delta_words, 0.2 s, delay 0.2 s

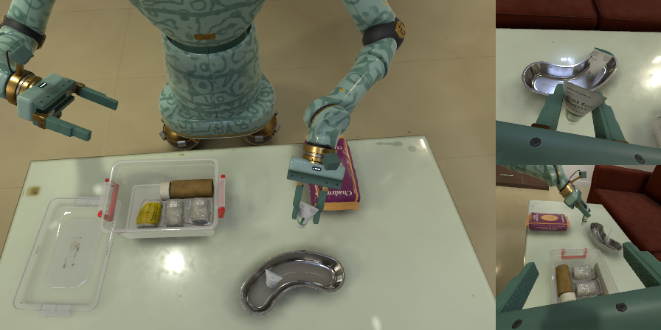R -301 488 389, 91 35 -22, -8 -38 -92, 110. L 117 643 242, -18 62 -77, -97 1 24, 35. Camera 798, -1 87 50, 100 1 0

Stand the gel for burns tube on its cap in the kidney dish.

R right 0 tipaway 0 L right 8 down 18 near 78 tipaway 0 close 6
